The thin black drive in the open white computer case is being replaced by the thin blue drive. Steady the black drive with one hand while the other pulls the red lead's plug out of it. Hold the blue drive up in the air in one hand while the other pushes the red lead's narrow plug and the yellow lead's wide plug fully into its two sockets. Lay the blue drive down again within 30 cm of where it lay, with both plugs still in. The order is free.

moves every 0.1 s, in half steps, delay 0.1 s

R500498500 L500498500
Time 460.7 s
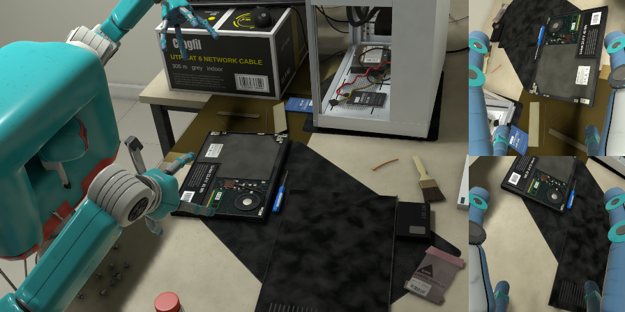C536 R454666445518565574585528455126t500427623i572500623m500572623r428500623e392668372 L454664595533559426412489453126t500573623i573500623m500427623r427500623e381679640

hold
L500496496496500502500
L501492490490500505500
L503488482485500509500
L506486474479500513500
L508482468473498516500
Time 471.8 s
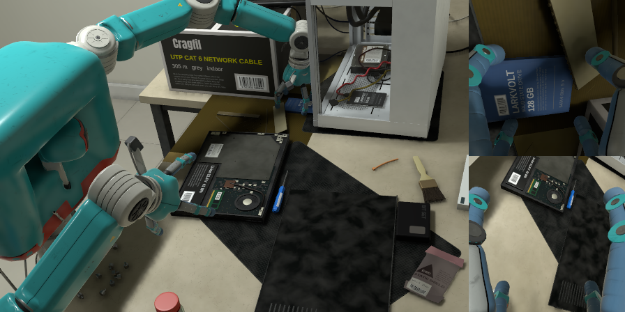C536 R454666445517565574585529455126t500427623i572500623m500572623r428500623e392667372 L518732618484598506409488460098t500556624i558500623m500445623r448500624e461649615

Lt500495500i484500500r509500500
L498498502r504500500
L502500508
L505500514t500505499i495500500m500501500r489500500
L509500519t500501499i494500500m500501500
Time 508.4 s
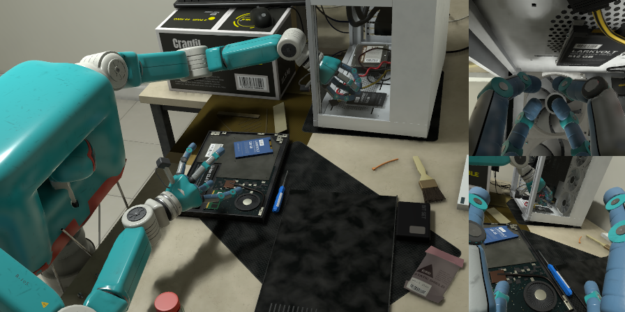C536 R466700504569495572565548441126t500427623i572500623m500572623r428500623e409700397 L558715592573564477478554581020t500517623i517500623m500484623r484500623e449693620

L486502475
L487500477502498496500
L487498477
L489496479
L487496477
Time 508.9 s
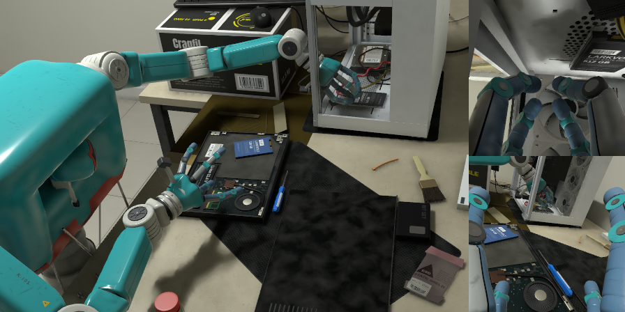C536 R466700505569495572565548441126t500427623i572500623m500572623r428500623e409700397 L557715589569565469482557580020t500517623i517500623m500484623r484500623e450693620

L488496475
L486492471
L486486469
L484482467
L484476465
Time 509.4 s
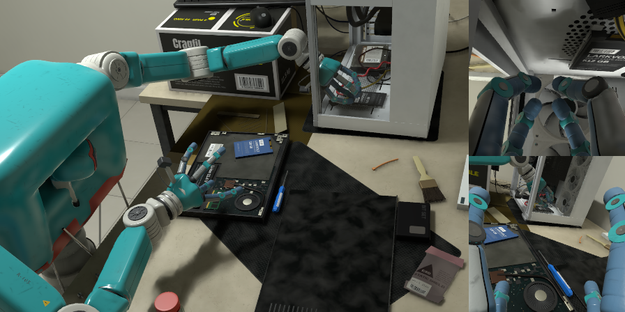C536 R466700505569495572565548441126t500427623i572500623m500572623r428500623e409700397 L557715590570565469482557580020t500517623i517500623m500484623r484500623e450693620

L484472465
L484468465
L484472465
L484476467
L482478469514488499500
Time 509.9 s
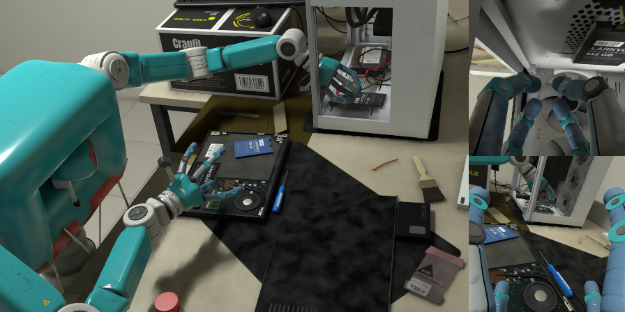C536 R466700505569495572565548441126t500427623i572500623m500572623r428500623e409700397 L557713588571563468483559579020t500517623i517500623m500484623r484500623e449693620

L482478467
L482478467514488499500
L482478465
L482478465514488499500
L482478465514488499500
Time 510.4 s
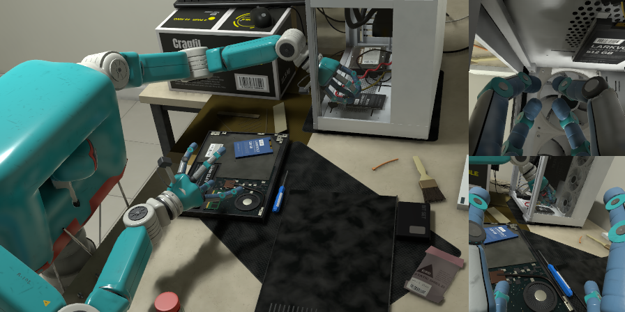C536 R466700505569495572565548441126t500427623i572500623m500572623r428500623e409700397 L556713586571563469482559579020t500517623i517500623m500484623r484500623e449693620

L482478463
L480480463514488499500
L480480461
L480480461
L480480461512488499500
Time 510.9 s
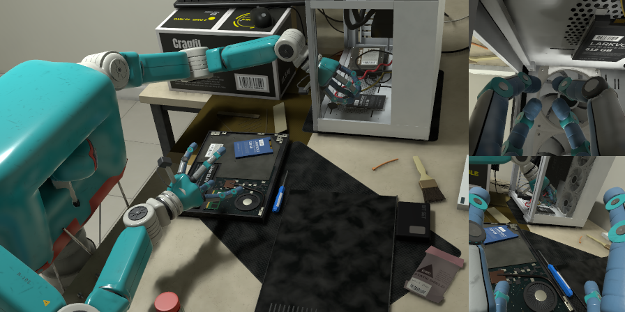C536 R466700505569495572565548441126t500427623i572500623m500572623r428500623e409700397 L556712585572563470481559579020t500517623i517500623m500484623r484500623e449693620

L480480461
L478480461
L479482459512488501500
L479480459
L478480461514488499500
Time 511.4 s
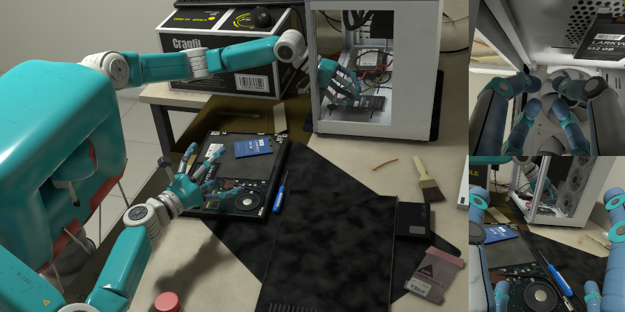C536 R466700505569495572565548441126t500427623i572500623m500572623r428500623e409700397 L556712583572563471480559578020t500517623i517500623m500484623r484500623e450694619

L480480461514486499500
L480480463
L480480465
hold
hold
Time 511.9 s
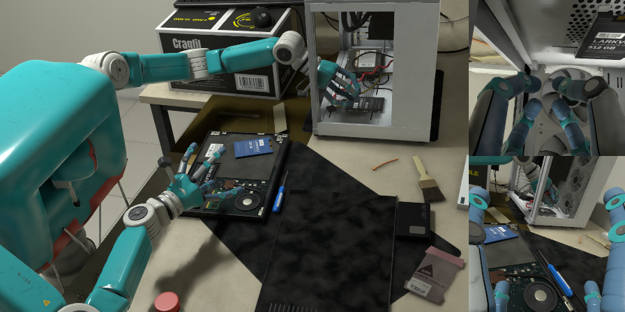C536 R466700505569495572565548441126t500427623i572500623m500572623r428500623e409700397 L555711581572563471480559579020t500517623i517500623m500484623r484500623e450694619

hold
hold
L484480475
L484478471
L482478469512486499500
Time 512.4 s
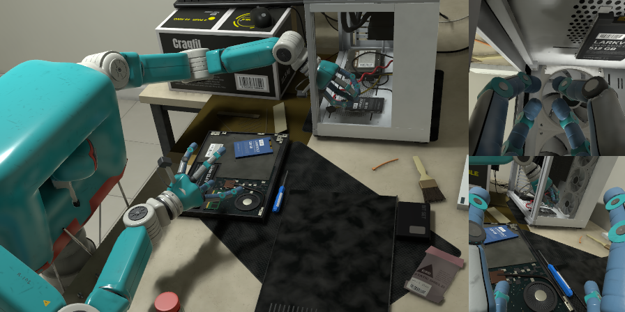C536 R466700505569495572565548441126t500427623i572500623m500572623r428500623e409700397 L555711580572563471480558579020t500517623i517500623m500484623r484500623e450694619

L482478467
L482478467514486499500
L482476469
L482476469514484499500
L482476467
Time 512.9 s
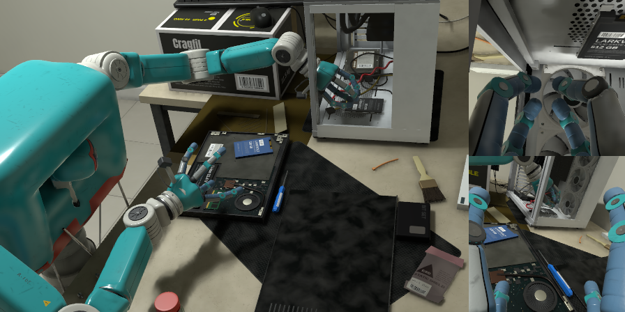C536 R466700505569495572565548441126t500427623i572500623m500572623r428500623e409700397 L554711579572563472479559578020t500517623i517500623m500484623r484500623e450694619

L482476465
L482476465514486499500
L482478467
L482478467
L480478465514484501500
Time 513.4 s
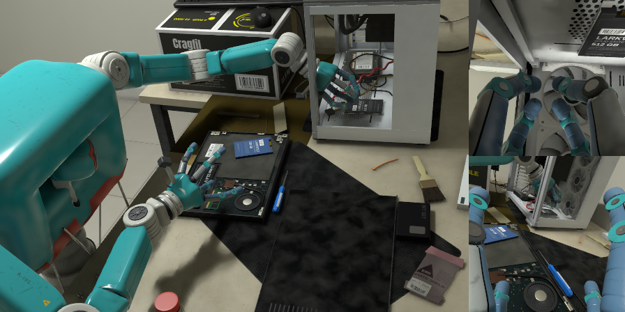C536 R466700505569495572565548441126t500427623i572500623m500572623r428500623e409700397 L554710577573563472479559578020t500517623i517500623m500484623r484500623e450695618

L480478465
L480478465
L480478465514484499500
L480480465
L480480465
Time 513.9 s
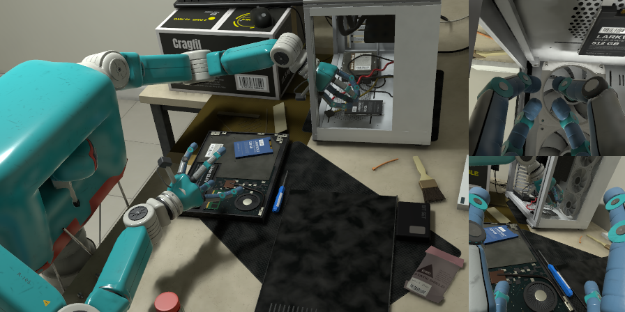C536 R466700505569495572565548441126t500427623i572500623m500572623r428500623e409700397 L554710575573563473477559577020t500517623i517500623m500484623r484500623e451695618

L480480465
L480480463514484499500
L480480463
L480480463
L478482463
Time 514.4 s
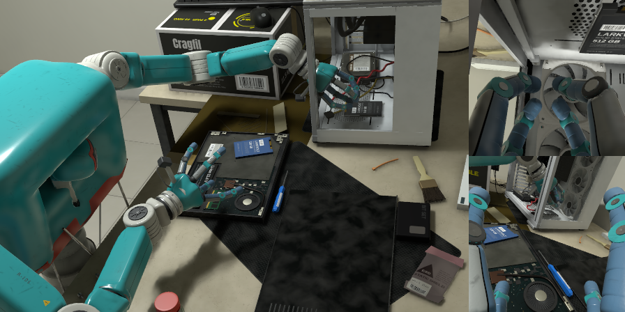C536 R466700505569495572565548441126t500427623i572500623m500572623r428500623e409700397 L554709574574563474477559577020t500517623i517500623m500484623r484500623e451695617

L478482463514484501500
L478480461
L480480461
L480480463516484499500
L480480465
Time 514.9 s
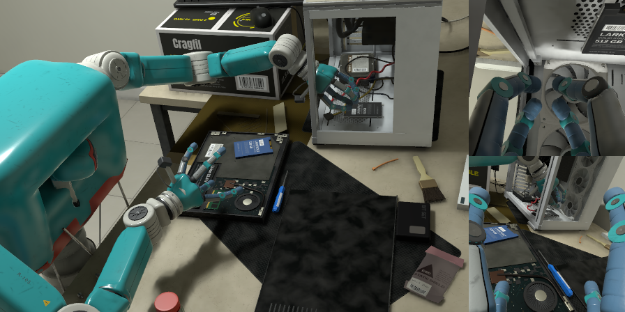C536 R466700505569495572565548441126t500427623i572500623m500572623r428500623e409700397 L553709572573563474475560576020t500517623i517500623m500484623r484500623e452695616

L480478463
L480478465516484497500
L480478465
L478480465
L480480465514484499500
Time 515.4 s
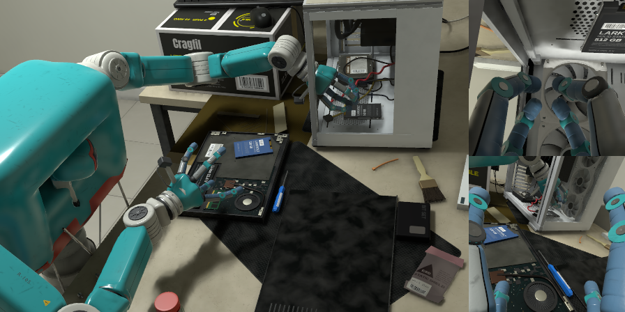C536 R466700505569495572565548441126t500427623i572500623m500572623r428500623e409700397 L553708570574563476474559576020t500517623i517500623m500484623r484500623e452695615

L480478465
L480478465516484497500
L480478465
L480480465
L480480465
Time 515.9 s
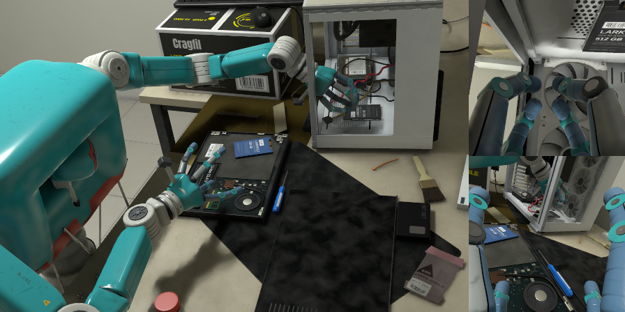C536 R466700505569495572565548441126t500427623i572500623m500572623r428500623e409700397 L552708568574563476473559576020t500517623i517500623m500484623r484500623e453696615

L480480467
L480480471516484497500
L482480473
hold
hold
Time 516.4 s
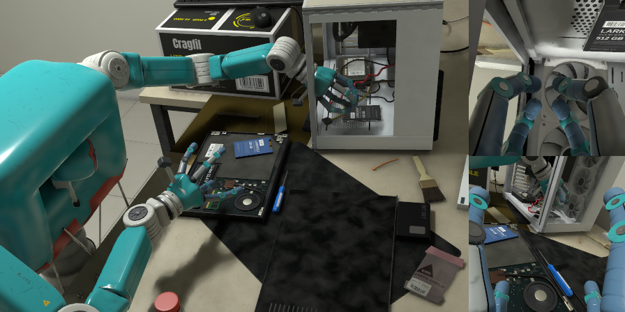C536 R466700505569495572565548441126t500427623i572500623m500572623r428500623e409700397 L552708567574563477472559576020t500517623i517500623m500484623r484500623e453696614

L482482473
L482480471
L482480469514486499500
L482480469
L482480467514486497500
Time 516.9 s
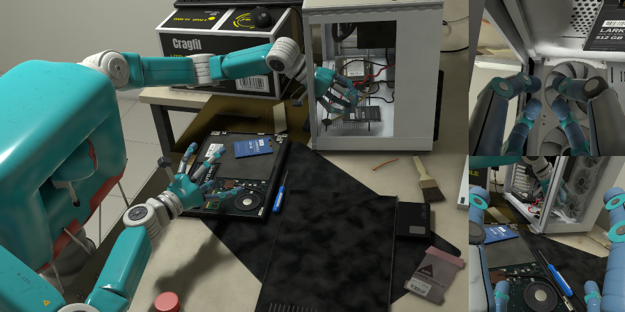C536 R466700505569495572565548441126t500427623i572500623m500572623r428500623e409700397 L551707566574564478472559576020t500517623i517500623m500484623r484500623e454696614

L482480467
L480480465514484499500
L480480465
L480478465
L480478465
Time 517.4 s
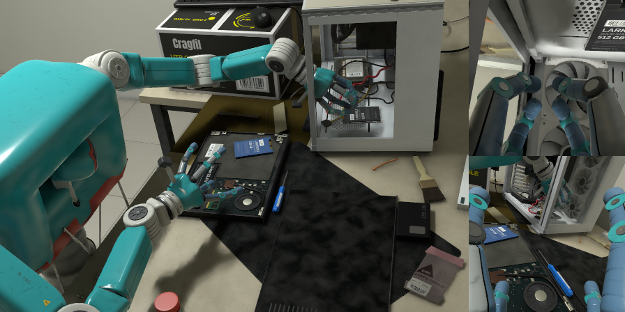C536 R466700505569495572565548441126t500427623i572500623m500572623r428500623e409700397 L551707565574564478471560575020t500517623i517500623m500484623r484500623e454696613

L480478465516484497500
L480478465
L480478463
L480478463518484497500
L480480463
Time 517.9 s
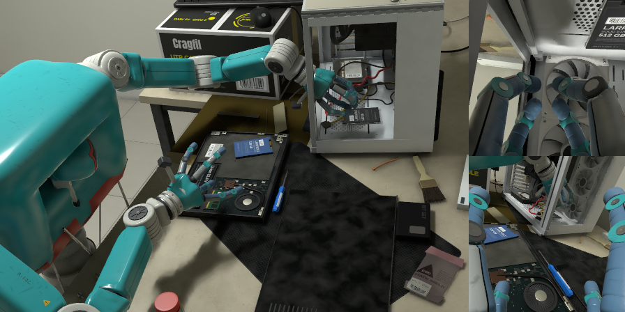C536 R466700505569495572565548441126t500427623i572500623m500572623r428500623e409700397 L551706563574563479471560575020t500517623i517500623m500484623r484500623e455697612

L480480463516484499500
L478480463
L480480463516484499500
L480480465
L480478465
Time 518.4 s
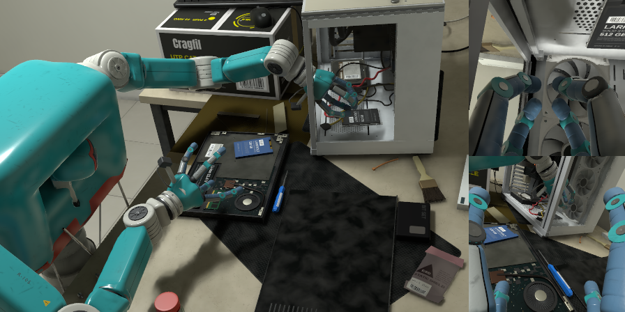C536 R466700505569495572565548441126t500427623i572500623m500572623r428500623e409700397 L550706561574564480469560574020t500517623i517500623m500484623r484500623e456697611

L480478463516484497500
L480478463516484497500
L478480463
L478480463
L478478463516482499500
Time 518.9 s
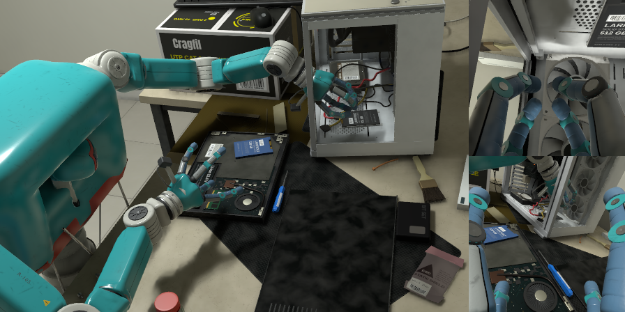C536 R466700505569495572565548441126t500427623i572500623m500572623r428500623e409700397 L550706559575564480469560574020t500517623i517500623m500484623r484500623e456697610

L478478463
L478478463518484497500
L478478463
L478480461516484499500
L478480461
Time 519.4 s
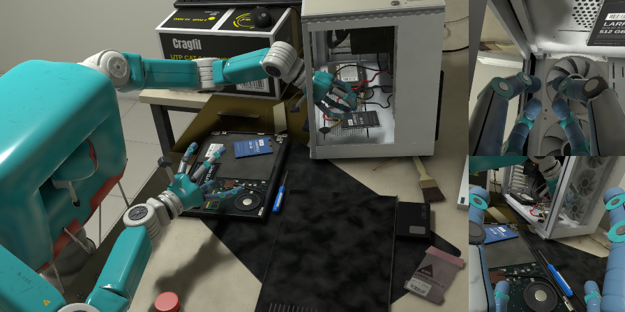C536 R466700505569495572565548441126t500427623i572500623m500572623r428500623e409700397 L549705558575564482468559574020t500517623i517500623m500484623r484500623e457697609

L480478461
L480478463516484497500
L480478463
L478480463
L478480463516484499500
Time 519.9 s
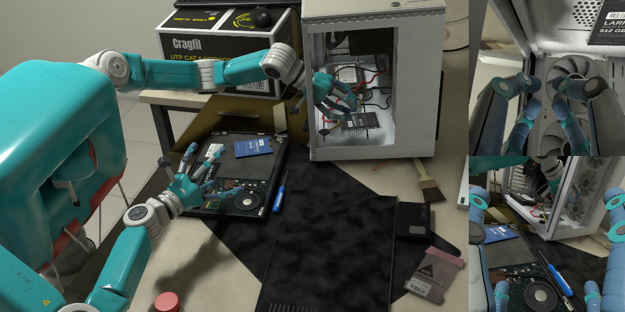C536 R466700505569495572565548441126t500427623i572500623m500572623r428500623e409700397 L549705556575564483466559573020t500517623i517500623m500484623r484500623e458698608

L478480463
L478478461
L478478461
hold
hold
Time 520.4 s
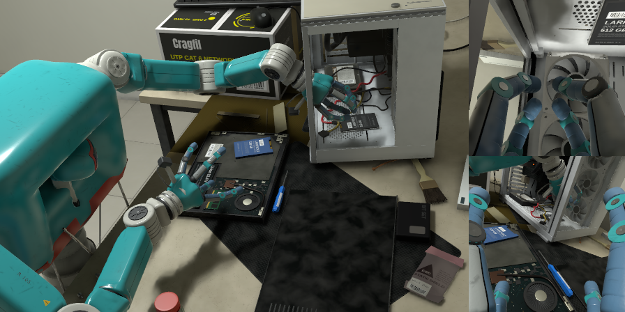C536 R466700505569495572565548441126t500427623i572500623m500572623r428500623e409700397 L549704554575564484465559573020t500517623i517500623m500484623r484500623e459698606

hold
hold
L482482473514486497500
L482482473
L482482471
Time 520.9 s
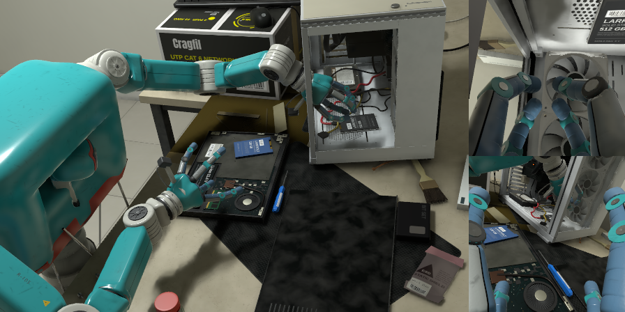C536 R466700505569495572565548441126t500427623i572500623m500572623r428500623e409700397 L548704553575564485465559573020t500517623i517500623m500484623r484500623e459698606

L482480467
L482480467514486497500
L482480465
L480480465
L480480463
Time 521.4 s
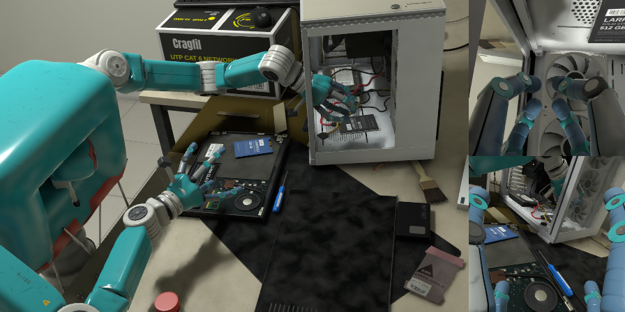C536 R466700505569495572565548441126t500427623i572500623m500572623r428500623e409700397 L548704552576564485464559572020t500517623i517500623m500484623r484500623e460698605

L480480463516486499500
L480480463516484499500
L480480463
L480480463
L480480461
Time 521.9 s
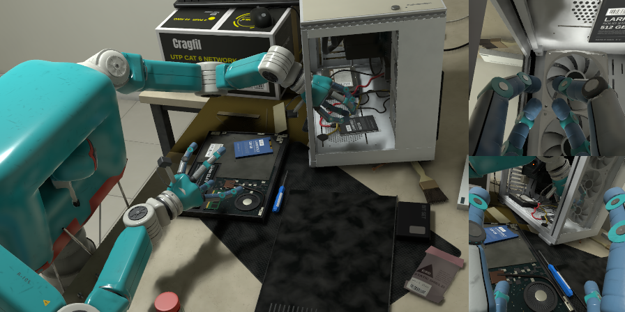C536 R466700505569495572565548441126t500427623i572500623m500572623r428500623e409700397 L548703551575564486463559572020t500517623i517500623m500484623r484500623e460698604

L478478461514484497500
L478478461
L478480461516484499500
L478480461
L478478461
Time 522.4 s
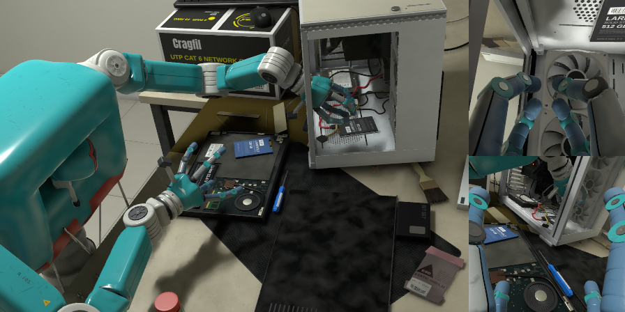C536 R466700505569495572565548441126t500427623i572500623m500572623r428500623e409700397 L547703549576564486463559571020t500517623i517500623m500484623r484500623e461698603

L478478461
L478478461516484497500
L478478461
L478478461516484499500
L478478461
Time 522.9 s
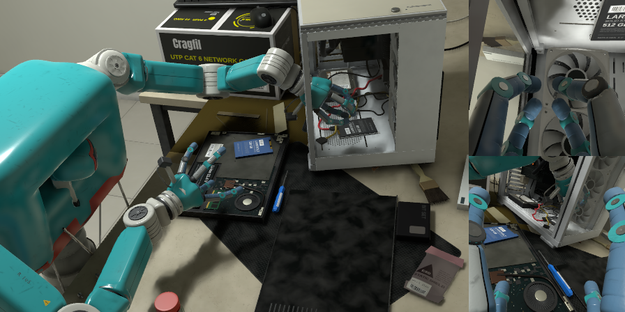C536 R466700505569495572565548441126t500427623i572500623m500572623r428500623e409700397 L547702547576564487462559571020t500517623i517500623m500484623r484500623e462699601

L478478461
L479478459516484499500
L479478459
L479478459516484499500
L478478461
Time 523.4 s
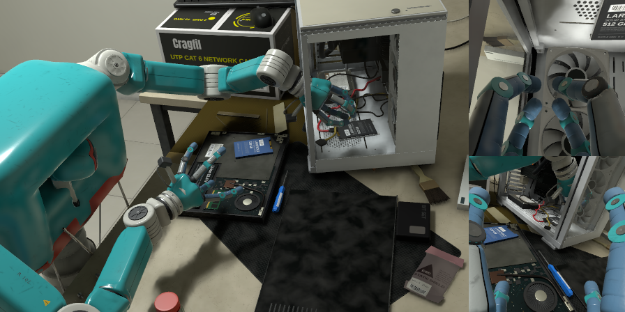C536 R466700505569495572565548441126t500427623i572500623m500572623r428500623e409700397 L547702545576564488461559570020t500517623i517500623m500484623r484500623e463699600

L478478461
L478478461
L478478461518484497500
L478478461
L479480459516484499500
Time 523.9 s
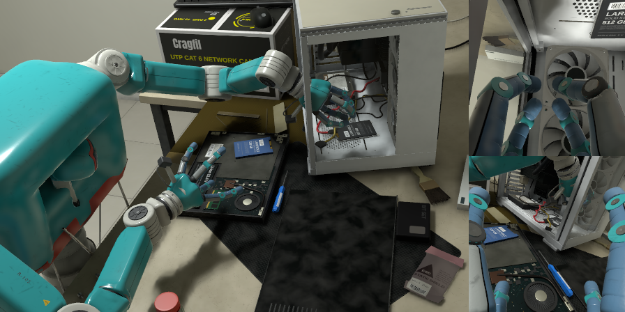C536 R466700505569495572565548441126t500427623i572500623m500572623r428500623e409700397 L546701544576564489460559570020t500517623i517500623m500484623r484500623e464699598

L479480459
L479478459516484499500
L478480461
L478480463
hold
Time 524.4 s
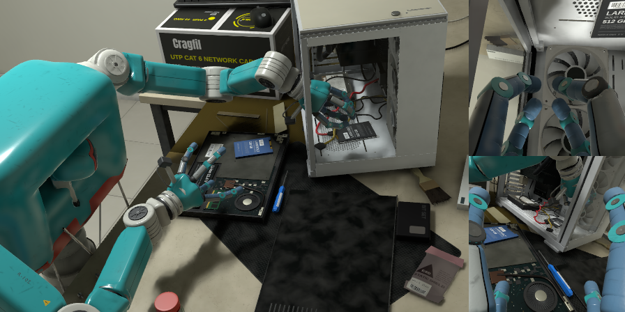C536 R466700505569495572565548441126t500427623i572500623m500572623r428500623e409700397 L546701542576564490459559570020t500517623i517500623m500484623r484500623e464699597

hold
hold
hold
hold
hold
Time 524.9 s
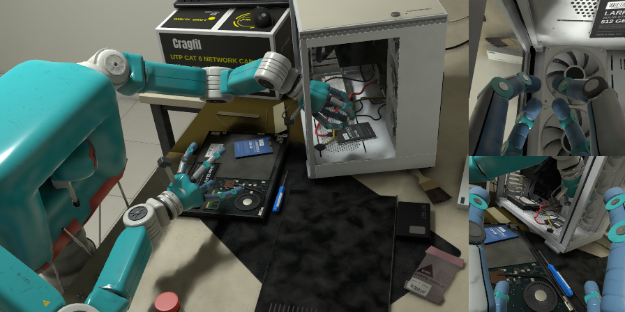C536 R466700505569495572565548441126t500427623i572500623m500572623r428500623e409700397 L545701541576565491458558570020t500517623i517500623m500484623r484500623e465699596

hold
hold
L482490499514486501500
L480496527514484503500
L478506561512482505500
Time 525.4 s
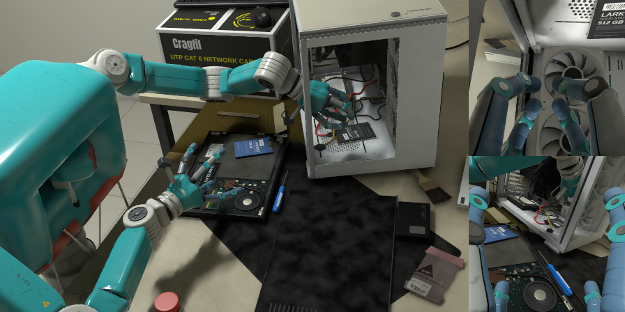C536 R466700504569495572565549441126t500427623i572500623m500572623r428500623e409700397 L545701542575566494456556570020t500517623i517500623m500484623r484500623e465698596

L477516579509486509500
L470514562507494516500
L460514538506500528500
L452512523504504534500
L451508515504504534500
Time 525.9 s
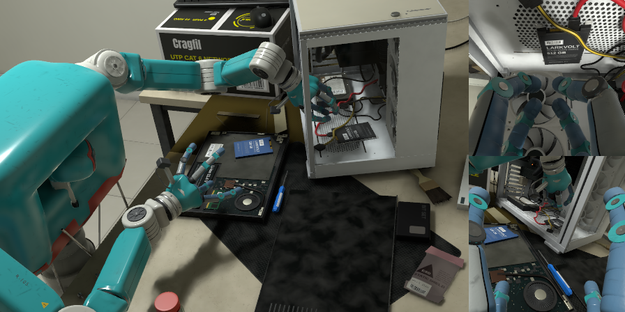C536 R466700504569495572565548441126t500427623i572500623m500572623r428500623e409700397 L536706557562578502443543570020t500517623i517500623m500484623r484500623e461697604

L453508511504504532500e503480512
L459506510502504528500e501472518
L467504510501504522500e501474516
L476502507501502516500e501480512
L486502503501502510500
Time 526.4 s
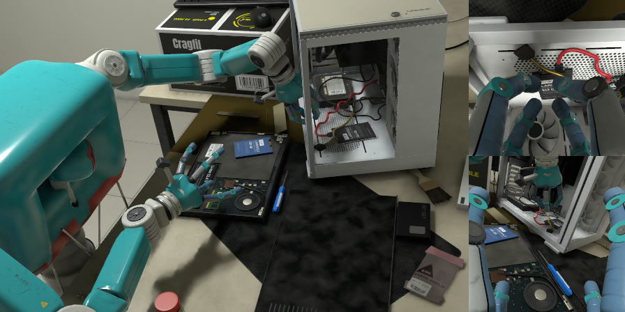C536 R466700504569495572565548441126t500427623i572500623m500572623r428500623e409700397 L524708560540592502437526573020t500517623i517500623m500484623r484500623e461691608

hold
hold
hold
Lt500503501i504500502m500497501r496500502
Lt500516505i517500505m500484505r483500505
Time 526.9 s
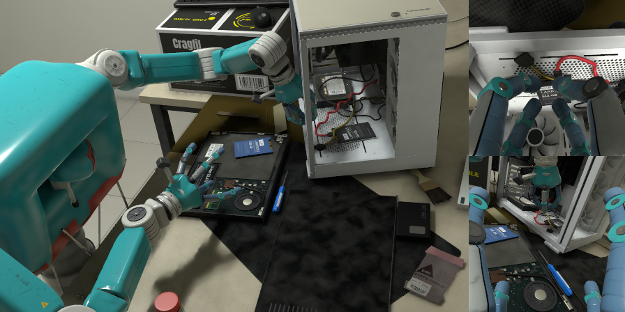C536 R466700504569495572565548441126t500427623i572500623m500572623r428500623e409700397 L523709560537593502437524574020t500517623i517500623m500483623r483500623e461690609

Lt500533505i550500502m500464505r450500502
Lt500543502i567500490m500459502r433500490
Lt500539496i562500481m500462497r437500481
Lt500526494i539500481m500472494
Lt500513496
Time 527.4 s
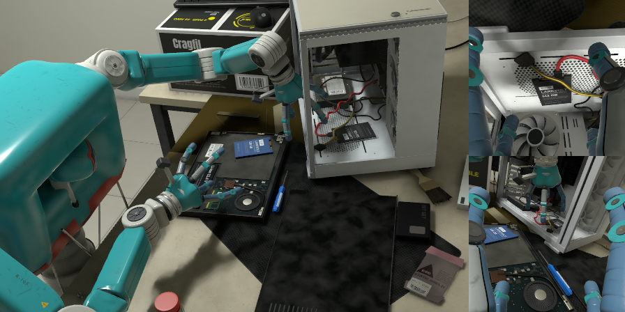C536 R466700504569495572565548441126t500427623i572500623m500572623r428500623e409700397 L523709560537593502437524574111t500564626i584500617m500440627r415500617e461690609

Li507500494
Lt500503499
Lr498500498
Lt500496500i501500499m500504500
L500500498500502502500t500487500m500513500
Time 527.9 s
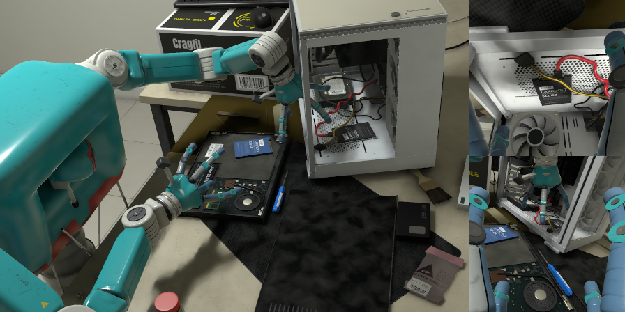C536 R466700504569495572565548441126t500427623i572500623m500572623r428500623e409700397 L523709560537593502437524574126t500572623i596500609m500429623r405500610e461690609

L502504496502502506500e506488498
L504508494502504506500t500490500m500511500e508482500
L504508496502504506500t500493500m500511500e506486498
L504508496502504508500t500495500m500512500e508488495
L506508494502504508500t500495500m500512500e508486496
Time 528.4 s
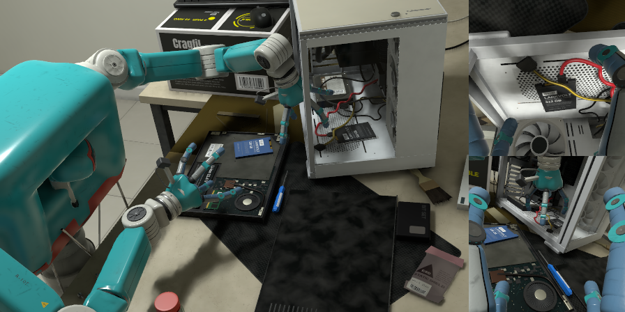C536 R466700504569495572565548441126t500427623i572500623m500572623r428500623e409700397 L524711559532595502438520576098t500557624i596500608m500445623r405500610e463687608

L506510492502506508500t500494499m500511498e510488493
L506510492501506510500t500493500m500512495e511490491
L504510492501506510500t500492500m500512491
L506510492501506510500t500492500m500513490
L506510492501506510500t500492497m500511492
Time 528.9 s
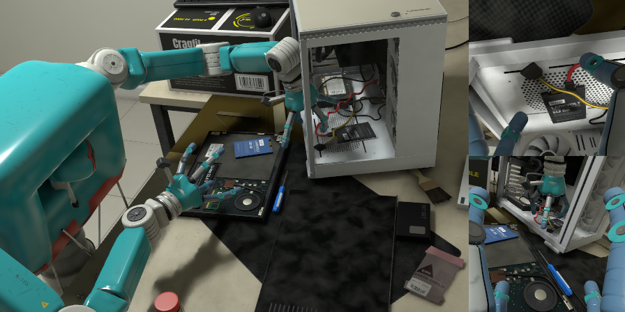C536 R466700504569495572565548441126t500427623i572500623m500572623r428500623e409700397 L526715556524597502441513580070t500547623i596500608m500464617r405500610e466684606

L506510492501506510500t500492495m500510496
L506510492502506508500t500490492m500503499
L504510492502506508500t500488490m500504499
L504508494502504508500t500488493
L504508494502504508500t500491496
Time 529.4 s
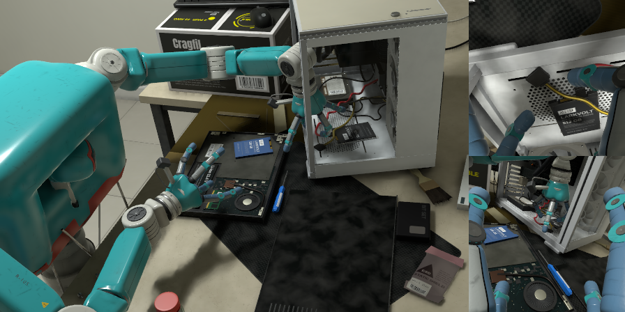C536 R466700504569495572565548441126t500427623i572500623m500572623r428500623e409700397 L528718554515599502445507583044t500531614i596500608m500474611r405500610e469685601

L504508494502504506500t500496500m500501500
L504506496500504506500t500505502i499500501m500504498r499500499
L504504496500504506500i501500500m500501500
L502504496502504504500t500496498
L502504496502502504500t500494498m500499501r497500498
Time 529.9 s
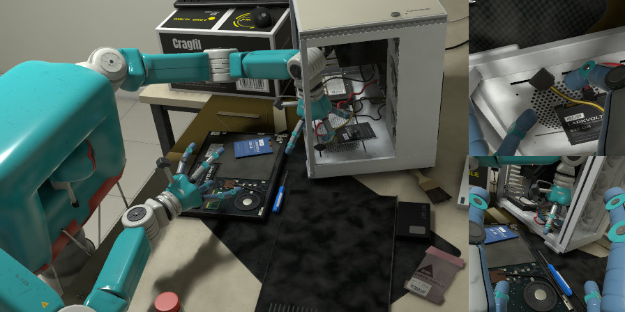C536 R466700504569495572565548441126t500427623i572500623m500572623r428500623e409700397 L529721553508600502448503585040t500530613i596500608m500477610r406500610e471685597

L502504498502502504500
L502502498500502504500r498500498
L502502498500502504500
L500500498
hold
